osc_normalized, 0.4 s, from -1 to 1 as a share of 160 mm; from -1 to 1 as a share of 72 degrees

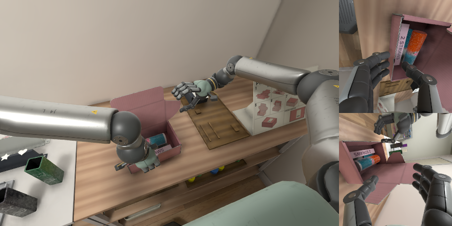R 561 -235 1108, -11 96 -26, 8 27 96, 79, tips 0 -49 145, 23 47 146, 0 48 147, -23 48 147. L 421 -46 1002, 32 -17 -93, 94 13 30, 26, tips 0 23 145, 23 -21 147, 0 -21 146, -23 -21 147. Base. Head -20 48. Camera 130 -29 1573, 62 -23 -75, -34 -94 0

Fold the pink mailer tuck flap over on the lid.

[0.153, 0.030, 0.049, -0.030, 0.508, -0.124, -0.26, 0.000, 0.000, 0.000, 0.000, 0.000, 0.000, 0.000, 0.000, 0.000, 0.000, 0.000, 0.000, 0.113, -0.242, -0.123, 0.049, -0.037, 0.015, 0.59, 0.000, 0.000, 0.000, 0.000, 0.000, 0.000, 0.000, 0.000, 0.000, 0.000, 0.000, 0.000, 0.000, 0.000, 0.000, 0.000, 0.000]
